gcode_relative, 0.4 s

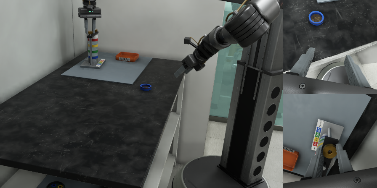R 516 -623 989, 0 0 -100, 99 -14 0, 26. L 298 -92 895, 16 -63 -76, -97 -26 0, 62. Base. Camera 1145 935 1348, -49 -78 -39, -86 51 4

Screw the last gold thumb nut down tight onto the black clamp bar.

T1 G91 G1 X-0.5 Y0.0 Z-6.2 A0.0 B0.0 C-9.3 S19.2
